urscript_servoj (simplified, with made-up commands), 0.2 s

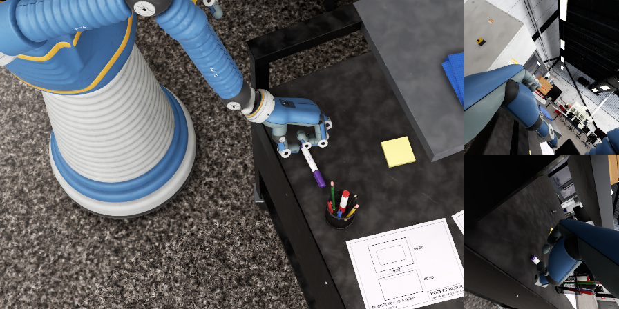R joints 122 -12 0 100 -1 29 -31, 794 -196 990, 34 -36 -87, 80 60 6, 16, tips 30 46 176, 31 106 178, 11 70 120, -18 65 107. L joints 147 -9 51 141 49 106 52, 566 -8 1435, 87 -48 -9, -48 -82 -31, 154, tips 26 17 196, 37 -167 199, 7 -168 200, -22 -169 194. Torso joints 421. Camera 941 -1048 2986, -16 36 -92, 96 29 -5
right: servoj([2.1208, -0.2159, 0.0031, 1.7536, -0.0126, 0.4983, -0.5496])
right: rq_move(229)
right: set_thumb([0.030, 0.046, 0.176])
right: set_index([0.031, 0.106, 0.178])
right: set_middle([0.011, 0.070, 0.120])
right: set_ring([-0.018, 0.065, 0.107])
left: servoj([2.5616, -0.1615, 0.8964, 2.4556, 0.8618, 1.8562, 0.8993])
left: rq_move(0)
left: set_thumb([0.026, 0.017, 0.196])
left: set_index([0.037, -0.167, 0.199])
left: set_middle([0.007, -0.168, 0.200])
left: set_ring([-0.022, -0.169, 0.194])
set_torso([0.421])

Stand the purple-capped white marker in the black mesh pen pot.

right: servoj([2.1030, -0.2187, -0.0004, 1.7406, -0.0097, 0.5029, -0.5497])
right: rq_move(230)
right: set_thumb([0.030, 0.045, 0.176])
right: set_index([0.031, 0.105, 0.178])
right: set_ring([-0.018, 0.065, 0.106])
